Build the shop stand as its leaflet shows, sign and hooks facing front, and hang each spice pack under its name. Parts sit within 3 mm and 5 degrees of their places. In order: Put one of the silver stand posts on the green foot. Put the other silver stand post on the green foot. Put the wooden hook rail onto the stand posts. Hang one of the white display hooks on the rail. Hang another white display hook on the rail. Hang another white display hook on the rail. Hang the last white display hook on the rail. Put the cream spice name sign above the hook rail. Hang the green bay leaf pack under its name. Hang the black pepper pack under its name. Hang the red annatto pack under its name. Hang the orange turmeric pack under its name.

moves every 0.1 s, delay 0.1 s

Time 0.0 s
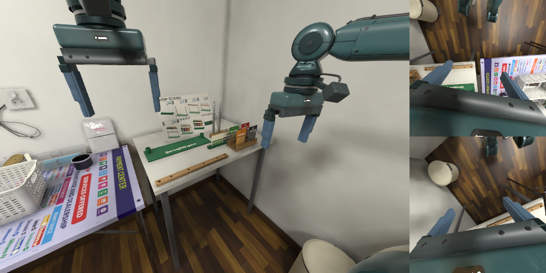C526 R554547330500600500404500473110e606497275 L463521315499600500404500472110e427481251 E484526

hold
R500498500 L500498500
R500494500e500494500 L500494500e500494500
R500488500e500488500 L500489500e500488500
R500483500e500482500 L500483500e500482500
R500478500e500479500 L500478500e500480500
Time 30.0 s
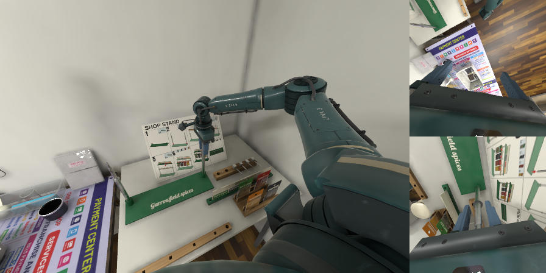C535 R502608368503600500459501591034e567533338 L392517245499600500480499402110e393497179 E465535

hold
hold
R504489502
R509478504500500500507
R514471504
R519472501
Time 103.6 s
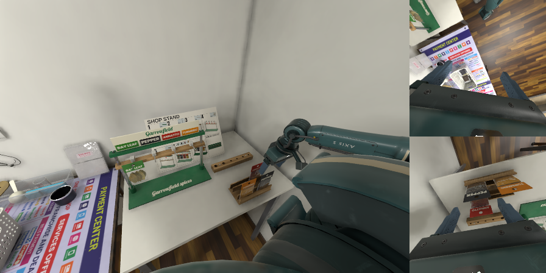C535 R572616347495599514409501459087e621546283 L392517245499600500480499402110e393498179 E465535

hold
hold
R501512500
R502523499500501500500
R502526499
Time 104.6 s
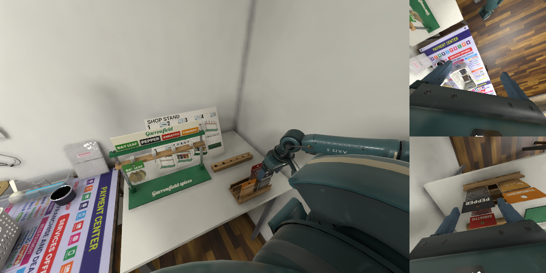C535 R572626347495599514408501460087e620545286 L392517245499600500480499402110e393498179 E465535

hold
hold
hold
hold
hold
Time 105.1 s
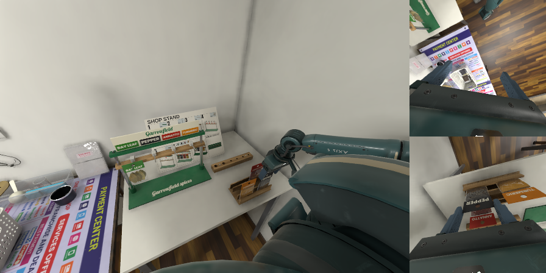C535 R572626347494599514408500460070e620545286 L392517245499600500480499402110e393498179 E465535

hold
R500487500e501503495
R500473501e502503492
R500462502500500499500e502501493
R499458504e501501497
R494453509e498501507
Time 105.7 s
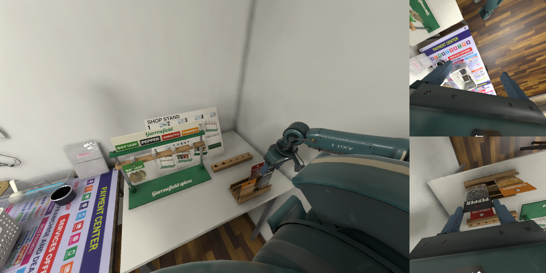C535 R572617348495599514408501460068e621546283 L392518245499600500480499402110e392498179 E465535

R487451514e496502516
R475454514e491501529
R463459512
R453469507500500501500
R448477502501500501500
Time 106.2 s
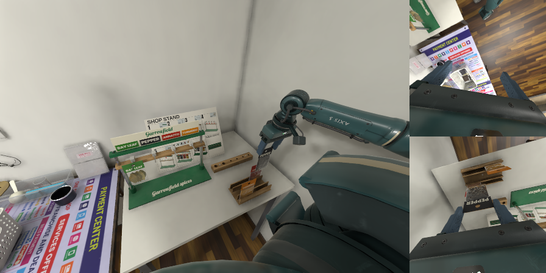C535 R563593354495599514408501460068e618546293 L392518245499600500480499402110e392498179 E465535

R444484497502500501500
R443490495502500501500
R442495493502500501500
R442499491502500501500
R442501489
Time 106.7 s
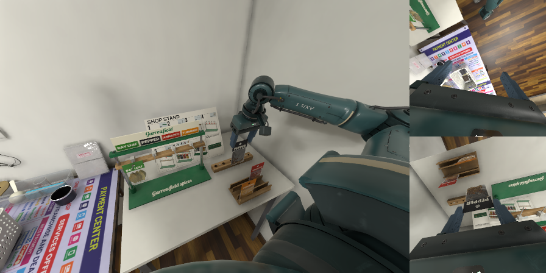C535 R534585353494598517408501460068e605543314 L392518245499600500480499402110e393498179 E465535

R443504488501500501500
R443506488e455493533
R443507487
R444508487
R444510486
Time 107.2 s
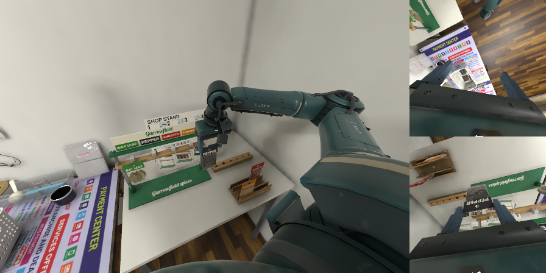C535 R504587347494598519408502461068e582540333 L392517245499600500480499402110e393498179 E465535

R445512486499500501500
R445513487
R445514487
R446515488
R450514492
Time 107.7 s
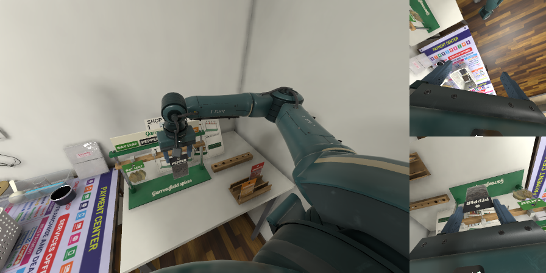C535 R476593341494598519408502461068e553541342 L392517245499600500480499402110e393497179 E465535

R458512497
R471509505
R484506511
R494503510
hold
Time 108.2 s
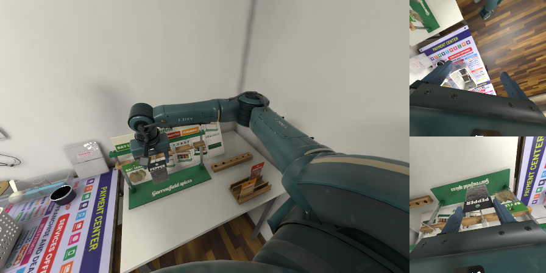C535 R457599341494598519408502461068e535544341 L392517245499600500480499402110e393497179 E465535

hold
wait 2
R499500501
R497501502
R495502506500499500500
R494503511
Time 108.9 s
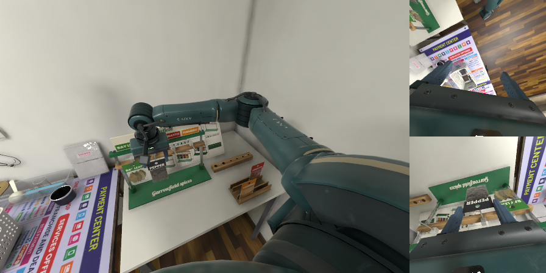C535 R456599342493598519408501460068e534544341 L392517245499600500480499402110e393498179 E465535

R494503514
R495503514
R495502514
R495502514
R496504510
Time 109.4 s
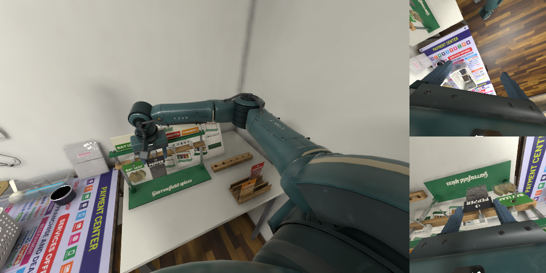C535 R453601349493598519408502460068e532545341 L392517245499600500480499402110e393498179 E465535

R497506505
R499504502
hold
hold
R500500500
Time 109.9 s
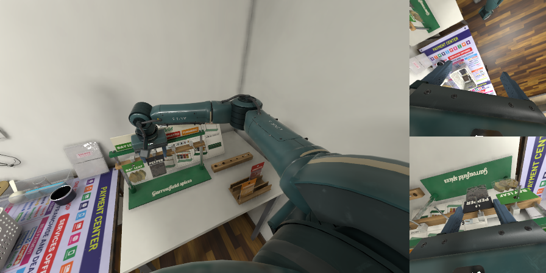C535 R452603352493598519409501460068e531546341 L392517245499600500480499402110e393498179 E465535

R500500500500500500508
hold
hold
hold
hold
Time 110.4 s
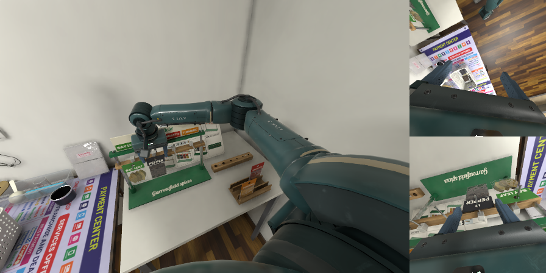C535 R452602352493598519409501460076e531546341 L392517245499600500480499402110e393498179 E465535

hold
hold
hold
R501489500
R504477500500500500510e502486500
R515471499e514482502
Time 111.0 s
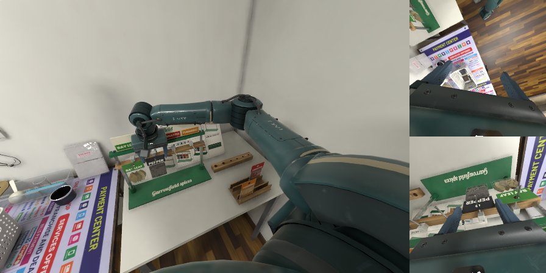C535 R452601351493598519409502460076e531545341 L392517245499600500480499402110e393498179 E465535

R530475498
R544483499499500499500
R552490500
R556498500
R557502500
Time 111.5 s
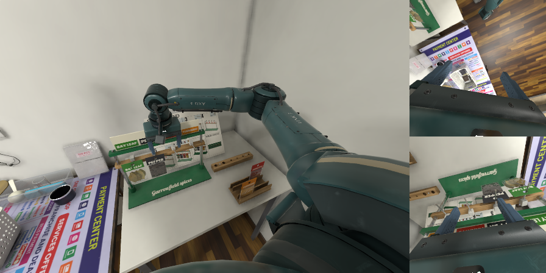C535 R469589351494598518408502460086e547539342 L392516245499600500480499402110e393497179 E465535

R556505502499500499500
R556508503
R555510504
R555512504499500500500
R555513505e549504474
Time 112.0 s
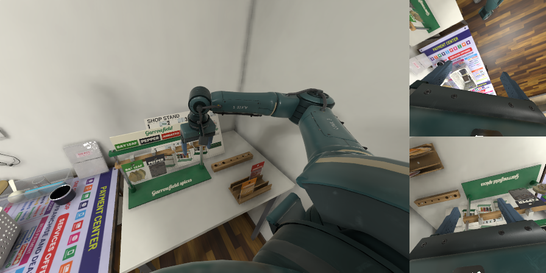C535 R498592352494598517409501460086e576541336 L392516245499600500480499402110e393497179 E465535

R554514506499500499500e546501470
R554516507
R553517508499500499500
R553517509
R553518510
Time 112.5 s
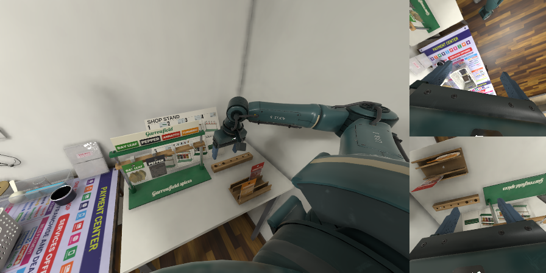C535 R526601354494599515409501459086e600544320 L392518245499600500480499402110e393498179 E465535

R552519510
R552519510499500499500
R551519510
R549519510
R540516508
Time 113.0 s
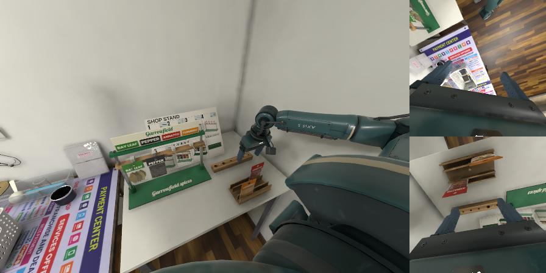C535 R553611359495599513409501459086e612544304 L392517245499600500480499402110e393498179 E465535

R529512506e507502489
R515506503
hold
hold
hold
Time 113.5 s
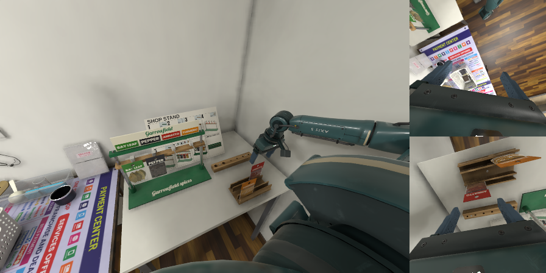C535 R566615361495599513409501459086e616543298 L392517245499600500480499402110e393497179 E465535

R501511500
R502522499501501500500
R502525499
R501520500
R500512500
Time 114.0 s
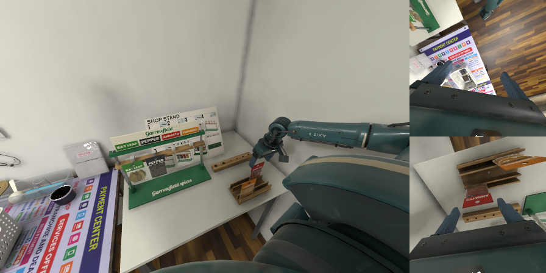C535 R567622361495599514408501460086e615543299 L392517245499600500480499402110e393497179 E465535

R500504500
hold
R500499500500500500480
R500500500
hold
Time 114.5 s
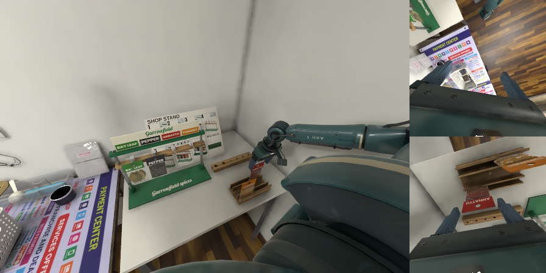C535 R567625361495599514408501460082e615543300 L392517245499600500480499402110e393497179 E465535

hold
hold
hold
hold
hold
R500487500
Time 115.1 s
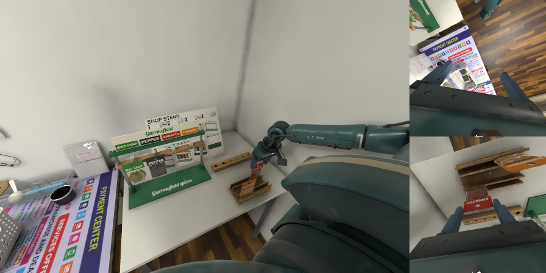C535 R567625361495599514408501460068e615543300 L392517245499600500480499402110e393497179 E465535

R500473500
R498462501
R495459499
R482460495
R467463491
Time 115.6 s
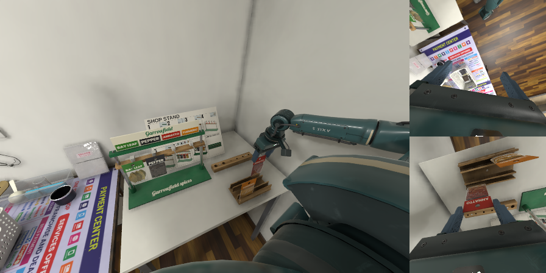C535 R566612361495599514408501460068e616543297 L392517245499600500480499402110e393497179 E465535

R454471488
R448479487
R445486487
R444490487499500500500
R444493487e469501539
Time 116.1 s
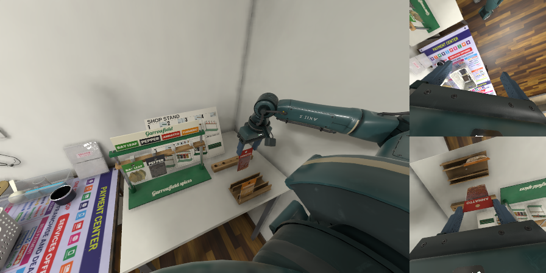C535 R543598356495599515408502460068e610544308 L392517245499600500480499402110e393497179 E465535

R443496487e464498538 Le500498499
R443498488e460498537
R443499489500499501500e454498534
R443500490
R442501490500500501500
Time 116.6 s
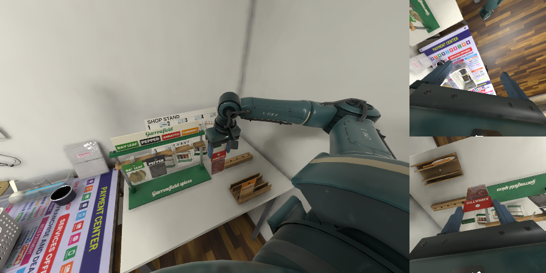C535 R514596350496599514408502460068e590544328 L392518245499600500480499402110e393497179 E465535

R442503491501501501500
R443504493502501501500
R448505497503500501500
R456505501
R470504508501500501500
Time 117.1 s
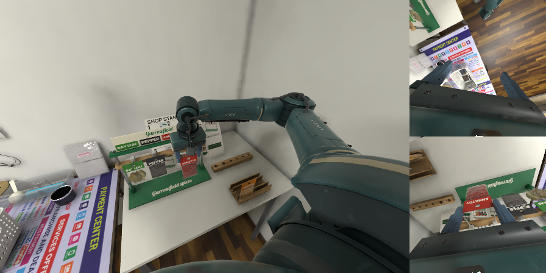C535 R485597346495598517408502461068e562544340 L392517245499600500480499402110e393497179 E465535

R483503513
R494502510
R498501504
hold
hold
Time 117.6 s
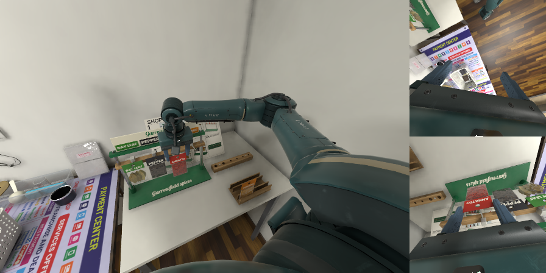C535 R476599350494598518408502461068e554545342 L392517245499600500480499402110e393497179 E465535

hold
hold
R501500500
hold
R501500500
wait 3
R498501500
R497502501
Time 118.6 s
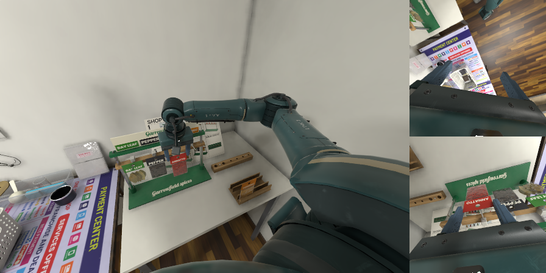C535 R476599350494598518408502461068e554545342 L392517245499600500480499402110e393497179 E465535

R495503505
R495503510
R494503514
R494503515500499500500
R494502515
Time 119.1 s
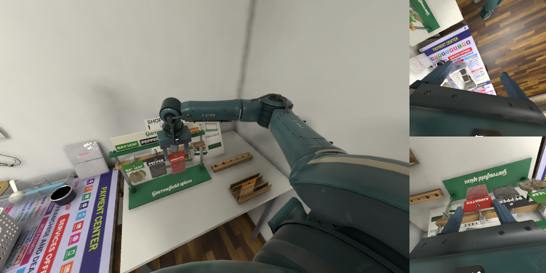C535 R473600355494598518408502461068e552546342 L392517245499600500480499402110e393497179 E465535

R495502514
R496504510
R498506505
R499504502
hold
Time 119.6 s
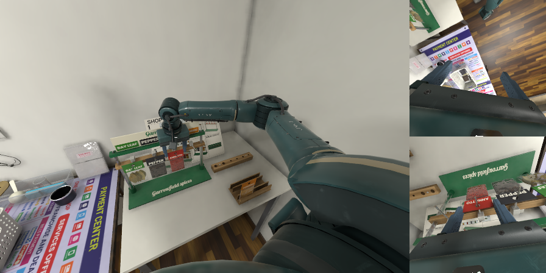C535 R472603360494598518408502460068e549547342 L392517245499600500480499402110e393497179 E465535

R500500500
hold
R500500500500500500508
hold
hold
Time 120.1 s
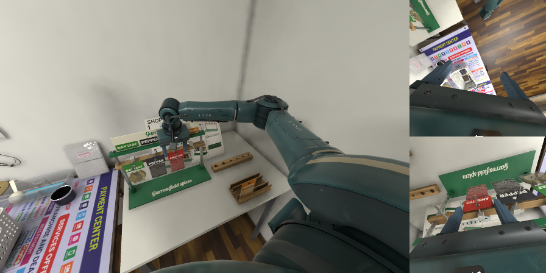C535 R471603360494598518408502460075e549547342 L392517245499600500480499402110e393497179 E465535

hold
hold
hold
hold
hold
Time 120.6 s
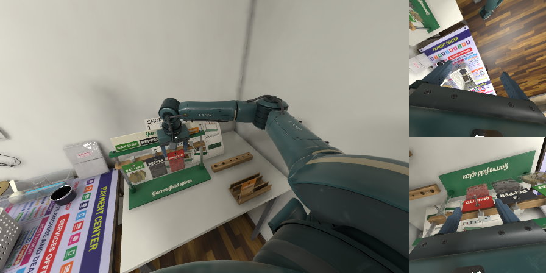C535 R471603360494598518408502460076e549547342 L392517245499600500480499402110e393497179 E465535

hold
hold
R501489500
R504477499500500500510e503487501
R516470495499500500500
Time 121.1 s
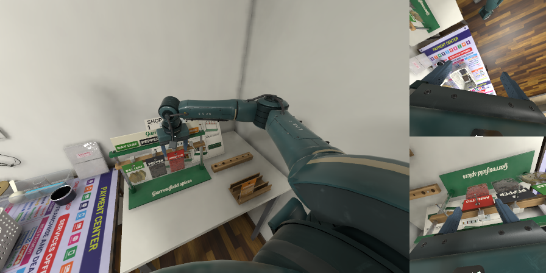C535 R472600360494598518408502460076e549547342 L392517245499600500480499402110e393497179 E465535

R532474490
R546483487
R553492486499500499500
R555502485498500499500
R555509484498499499500
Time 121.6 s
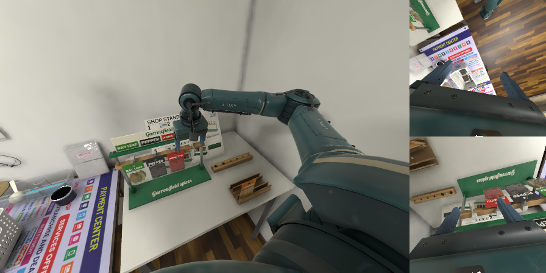C535 R491591354495598516408502460086e566542339 L392518245499600500480499402110e393498179 E465535

R555515484498499499500
R554518485
R552521486
R551523487
R550525487
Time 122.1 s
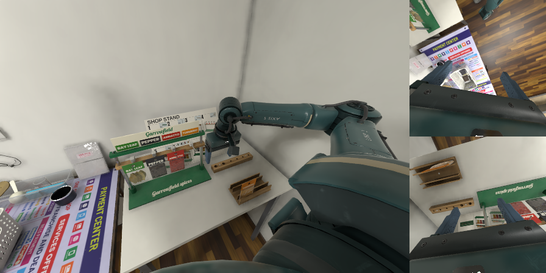C535 R519599346495599514409501459086e593545326 L392518245499600500480499402110e393498179 E465535

R550526487
R549527488
R546527488e529496457
R538522490e521498464
R528516493
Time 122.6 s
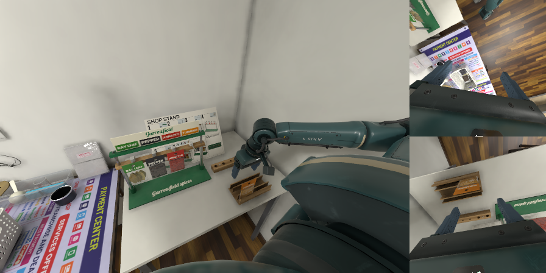C535 R544612339495599514409501459086e613543303 L392517245499600500480499402110e393497179 E465535

R515508497
hold
hold
R499500500
R500502500
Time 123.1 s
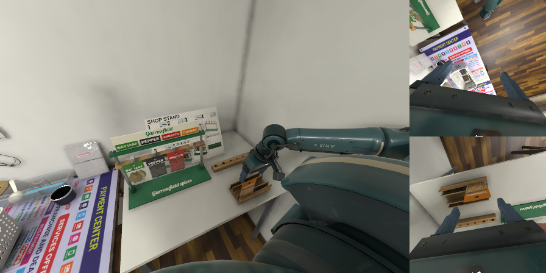C535 R549615338495599513409501459086e617542296 L392517245499600500480499402110e393497179 E465535

R500512500
R501522500501501500500
R501525500
R500520500
R499511500
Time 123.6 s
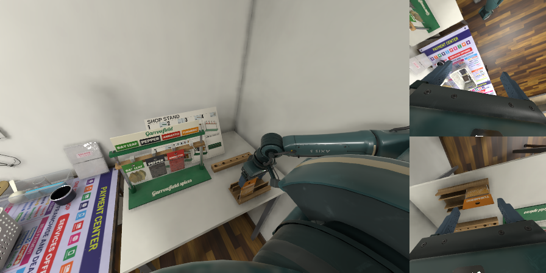C535 R550624337495599514409501460086e615542298 L392517245499600500480499402110e393497179 E465535

R500504500
hold
R501500500500500500481
R500500500
hold
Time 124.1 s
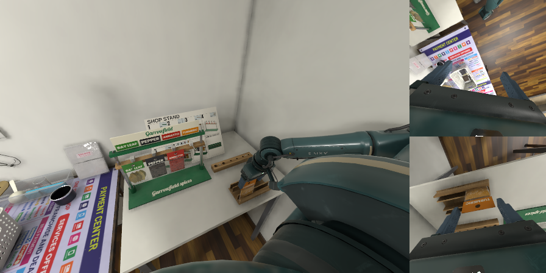C535 R550626337495599514409501459079e615542299 L392517245499600500480499402110e393497179 E465535

hold
hold
hold
hold
R500486500
R500473500
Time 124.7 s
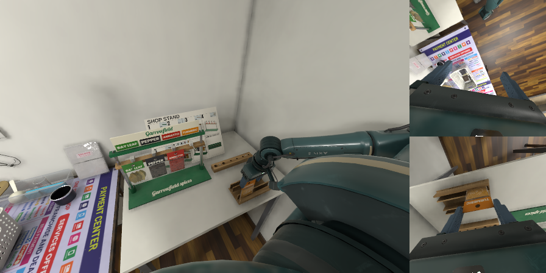C535 R550625337495599515409501459069e615542299 L392517245499600500480499402110e393497179 E465535

R499467501
R496470501
R485474502
R472478504
R459480506
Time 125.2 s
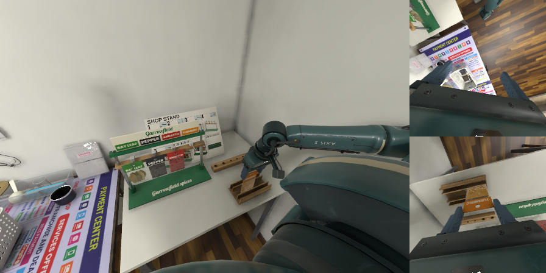C535 R547611338495599515409501460069e616542297 L392517245499600500480499402110e393497179 E465535

R450481508
R445482509
R444484511e455502549 Le500499500
R444486513501500501500e452498544
R445488517502500501500
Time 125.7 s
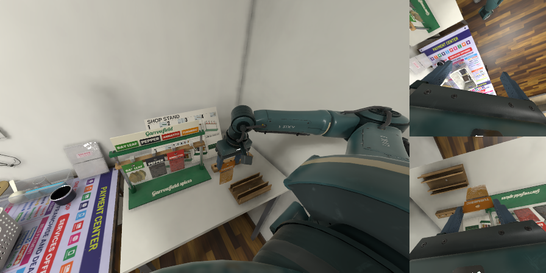C535 R522602342495599515409501460069e599545321 L392517245499600500480499402110e393497179 E465535

R448494521502500501500
R452498525502500501500
R465502526
R479503524501500501500
R492503516
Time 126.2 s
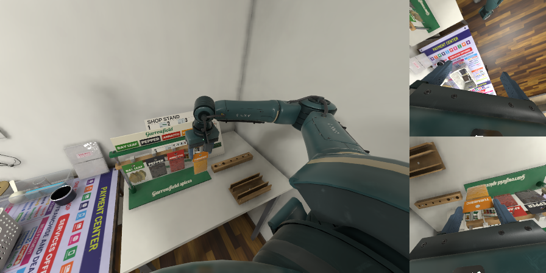C535 R497599354495598518408502460069e575545336 L392518245499600500480499402110e393497179 E465535

hold
R500500501
hold
R500500501
R497501505
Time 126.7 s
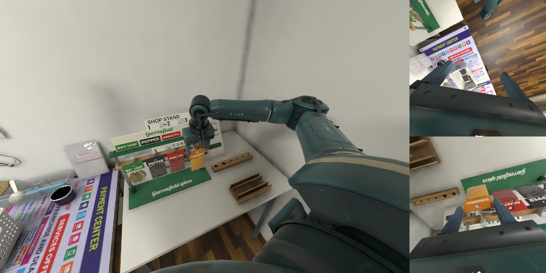C535 R495600358494598518408502460069e573546337 L392518245499600500480499402110e393497179 E465535

R495502510
R493503514
R493503515
R494503516
R494503515
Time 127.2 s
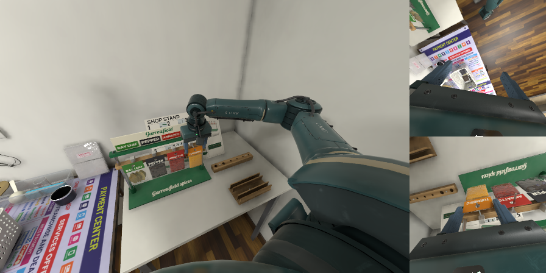C535 R492601364494598518408502460069e569546338 L392518245499600500480499402110e393497179 E465535

R495505511
R497506506
hold
R500501501
hold
